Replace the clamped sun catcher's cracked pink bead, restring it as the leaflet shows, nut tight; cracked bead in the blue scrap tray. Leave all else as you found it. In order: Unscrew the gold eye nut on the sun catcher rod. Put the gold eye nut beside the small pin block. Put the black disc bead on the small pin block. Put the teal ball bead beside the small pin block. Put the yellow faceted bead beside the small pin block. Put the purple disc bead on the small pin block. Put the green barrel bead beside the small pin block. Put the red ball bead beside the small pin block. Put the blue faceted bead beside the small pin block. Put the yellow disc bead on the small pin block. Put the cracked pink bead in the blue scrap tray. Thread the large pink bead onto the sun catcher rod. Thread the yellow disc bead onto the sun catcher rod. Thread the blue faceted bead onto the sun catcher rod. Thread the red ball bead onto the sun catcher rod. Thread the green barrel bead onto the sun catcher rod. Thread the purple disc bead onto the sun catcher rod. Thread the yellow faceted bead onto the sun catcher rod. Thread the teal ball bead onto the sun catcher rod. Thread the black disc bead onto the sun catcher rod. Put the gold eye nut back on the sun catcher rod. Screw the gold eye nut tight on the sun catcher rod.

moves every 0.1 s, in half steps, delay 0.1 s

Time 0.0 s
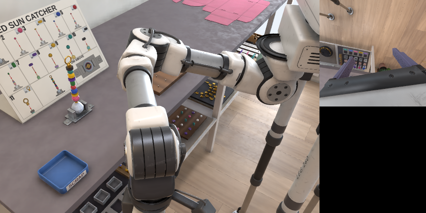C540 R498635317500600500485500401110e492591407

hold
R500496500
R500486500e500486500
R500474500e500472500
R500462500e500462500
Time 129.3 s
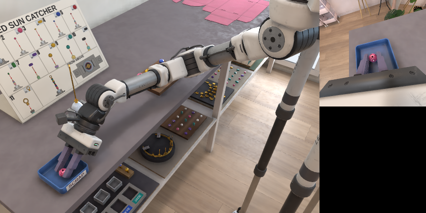C540 R435670377456567440419500559024e530639471

R500498500
hold
hold
hold
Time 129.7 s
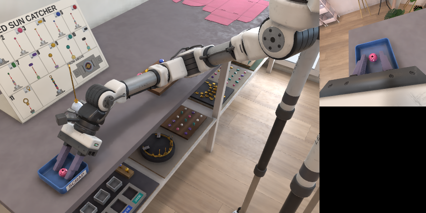C540 R435670377457567440419500559037e530639471

R500486500
R500468500
R503446505
R506432515e494478517
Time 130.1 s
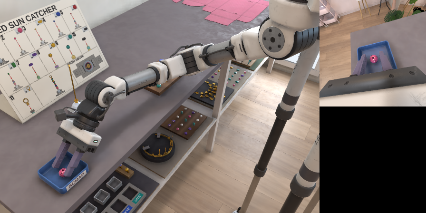C540 R435666377457567440419500559037e529638472

R514440534e512484527
R524460556e534490536
R533478580
R539492593
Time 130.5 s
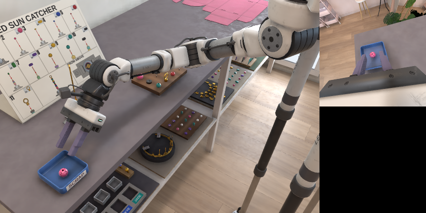C540 R439654387456567440419500559037e532634478

R541498600
R543500600
R543500600
R543500600
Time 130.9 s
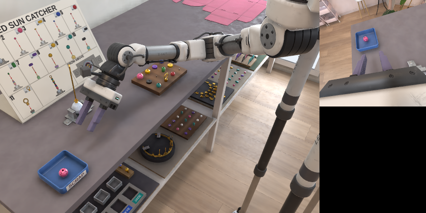C540 R449653409456567440419500559037e549634487

R543500600e577500521
R543502602e575502514
R541500602
R543500602
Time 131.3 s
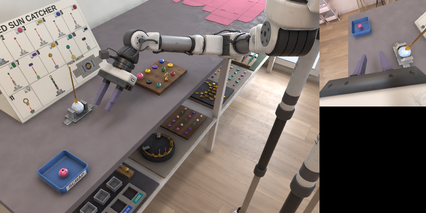C540 R458653431456567440419500559037e566634492

R543500602
R543500600
R541500600
R541500600
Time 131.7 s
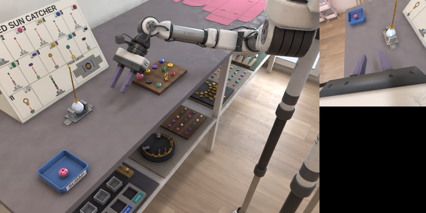C540 R467653453457567440419500559037e580632495

R543500600e540494500
R543500600
R541504595
R537510588
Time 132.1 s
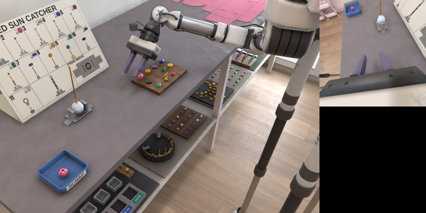C540 R476653475457567440419500559037e589630495

R528524568500500500500
R519536546
R510534526
R506522513
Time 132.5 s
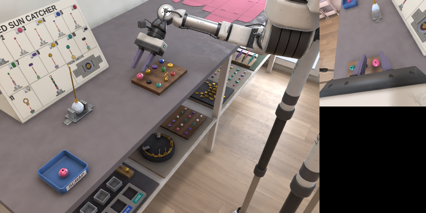C540 R482659488457567439419500559037e593629495

R503510505
R499504502
hold
hold
hold
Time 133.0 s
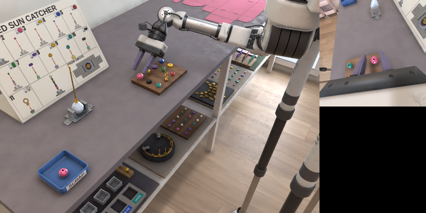C540 R482661489457567440419500559037e593630494

R500508500
R500516500
R500524500
R500528500
R500522500
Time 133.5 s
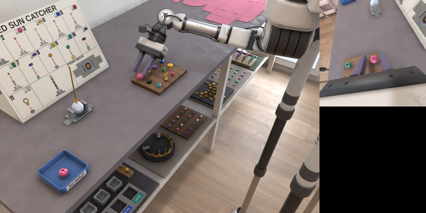C540 R482664489457567440419500559037e593631493

R500514500
hold
hold
R500500500500500500463
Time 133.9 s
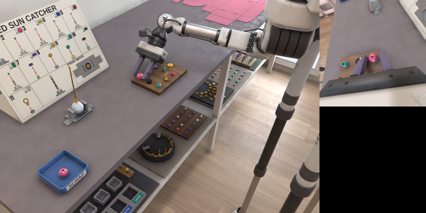C540 R482667489457567440419500559037e593633493

hold
hold
hold
hold
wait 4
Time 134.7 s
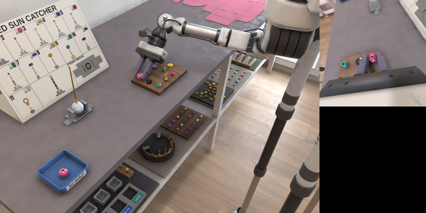C540 R482667489457567440419500559024e593633493

hold
R500486500
R498468499
R493444496
R485424487
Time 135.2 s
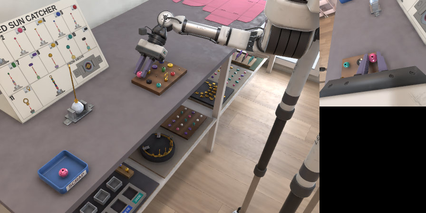C540 R482664489457567440419500559023e593631493

R471420472
R455424456
R446430447
R441434443
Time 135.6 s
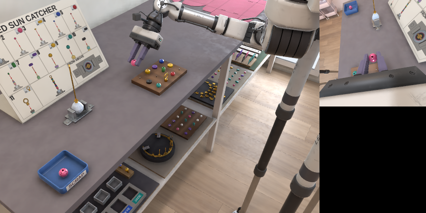C540 R476647483457567440419500559023e588624498

R441436443
R441438443
R441438443
R439438440
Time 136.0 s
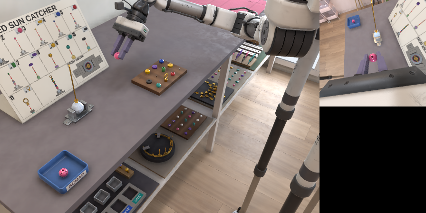C540 R463633471457567440419500558023e576617502

R439438442
R439440442
R436450439
R432460436
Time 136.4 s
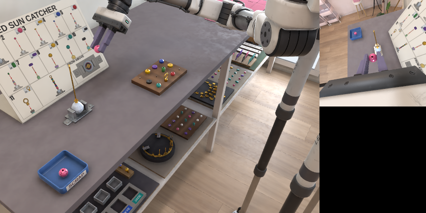C540 R450620458457567440419501558023e561608503

R436476437
R444494446
R459512459
R473524474
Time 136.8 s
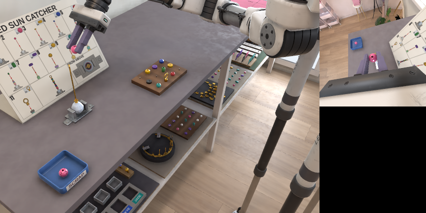C540 R436614444457567439419501558023e546602501

R487526487
R495520496
R500510500
R500504500
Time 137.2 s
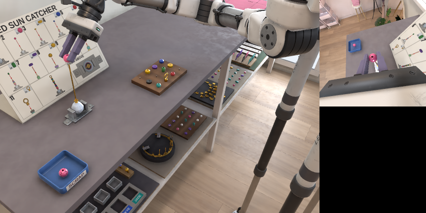C540 R432619440456567439419500559023e542604499

hold
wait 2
R502502501
R502504501
R501508503
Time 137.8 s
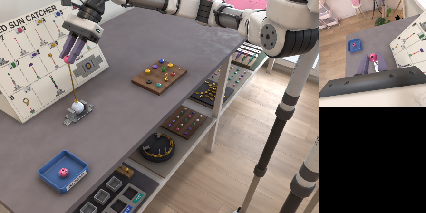C540 R432620440457567440419500559023e543605499

R501508503
R500508500
R501508498
R500508500
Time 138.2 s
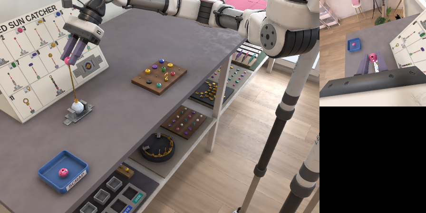C540 R433621441456567440419500559023e543606499

R500508500
R500506500
hold
R500502500
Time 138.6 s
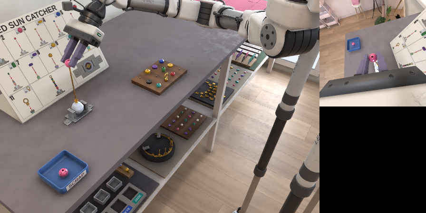C540 R433623441457567440419500559023e543607499

hold
hold
R500510500
R500524500
R500546500
